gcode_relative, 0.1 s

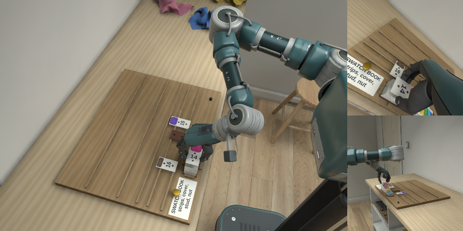R 408 25 90, -1 0 -100, 100 -9 -1, 35, tips 15 22 124, 24 72 125, 7 72 125, -10 43 56, -22 42 51. Base. Camera 442 506 815, 6 -65 -75, -98 -17 7

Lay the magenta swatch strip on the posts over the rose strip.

G91 G1 X-0.3 Y-0.2 Z-2.6 A-0.1 B-0.2 C-0.2 S20.0
